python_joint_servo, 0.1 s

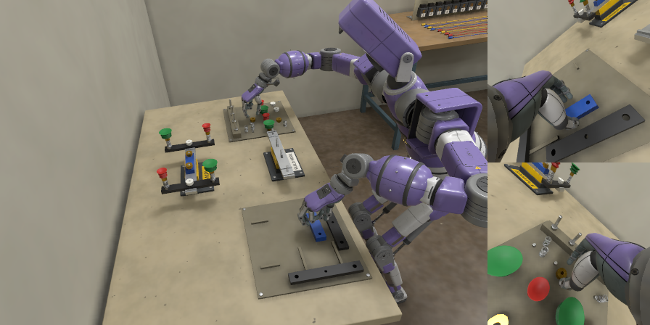R joints 88 78 -53 94 80 -57 5, 549 -421 39, 0 0 -100, 99 17 0, 21, tips 15 22 124, 15 71 126, 6 43 74, -10 40 66. L joints 121 83 -93 133 57 -65 58, 461 282 42, 0 0 -100, -100 -1 0, 44, tips 15 -17 125, 23 -76 125, 6 -76 125, -10 -40 66. Torso joints 347. Base. Camera 706 982 825, -5 -80 -60, -99 13 -9
right.servo_j([1.533, 1.361, -0.927, 1.643, 1.404, -0.991, 0.082])
right.gripper.move(0.021)
right.move_thumb(0.015, 0.022, 0.124)
right.move_index(0.015, 0.071, 0.126)
right.move_middle(0.006, 0.043, 0.074)
right.move_ring(-0.010, 0.040, 0.066)
left.servo_j([2.117, 1.442, -1.622, 2.314, 0.988, -1.135, 1.017])
left.gripper.move(0.044)
left.move_thumb(0.015, -0.017, 0.125)
left.move_index(0.023, -0.076, 0.125)
left.move_middle(0.006, -0.076, 0.125)
left.move_ring(-0.010, -0.040, 0.066)
torso.move(0.347)
base.move(0.000, 0.000, 0.000)

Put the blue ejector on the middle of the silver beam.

right.move_thumb(0.015, 0.022, 0.125)
right.move_index(0.015, 0.072, 0.126)
left.servo_j([2.108, 1.439, -1.626, 2.310, 0.977, -1.127, 1.021])
left.move_thumb(0.015, -0.017, 0.124)
left.move_ring(-0.010, -0.040, 0.067)
